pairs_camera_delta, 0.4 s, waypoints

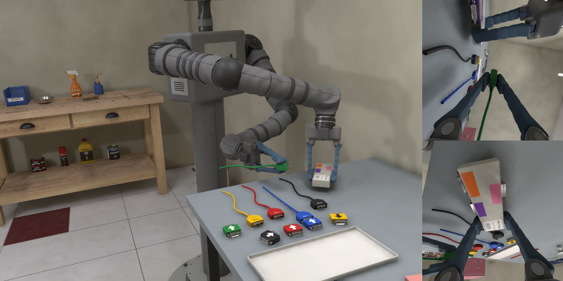R 351 116 1116, -8 99 -7, 93 5 -37, 51. L 217 78 1103, 55 21 -81, -6 -95 -29, 14. Camera 492, -6 -96 -29

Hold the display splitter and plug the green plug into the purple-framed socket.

R: position x=-8 y=+15 z=+14 rotation rx=+0.6 ry=+5.6 rz=+2.1 grip=-10 | L: position x=+0 y=+0 z=+0 grip=-14
